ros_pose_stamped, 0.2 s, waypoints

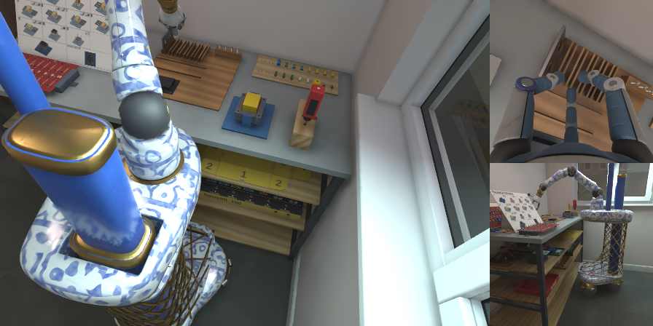R 725 198 985, 51 12 -85, 0 -99 -14, 25, tips 0 -21 146, 18 10 146, -18 10 146. Base. Camera -395 -291 1628, 62 6 -78, 22 -97 10
pose: {position: {x: 0.7249, y: 0.1982, z: 0.9855}, orientation: {x: -0.962, y: 0.020, z: -0.262, w: 0.069}}
gripper: {position: 0.0252}
thumb: {thumb_x: 0.0000, thumb_y: -0.0210, thumb_z: 0.1463}
index: {index_x: 0.0178, index_y: 0.0101, index_z: 0.1463}
middle: {middle_x: -0.0176, middle_y: 0.0102, middle_z: 0.1462}
base: {forward: 0.0000, left: 0.0000, turn_left: 0.000}

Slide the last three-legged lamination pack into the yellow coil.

pose: {position: {x: 0.7540, y: 0.2387, z: 0.9825}, orientation: {x: -0.954, y: 0.020, z: -0.291, w: 0.061}}
gripper: {position: 0.0263}
thumb: {thumb_x: 0.0000, thumb_y: -0.0209, thumb_z: 0.1463}
index: {index_x: 0.0183, index_y: 0.0105, index_z: 0.1465}
middle: {middle_x: -0.0183, middle_y: 0.0104, middle_z: 0.1464}
base: {forward: -0.0001, left: 0.0000, turn_left: 0.000}
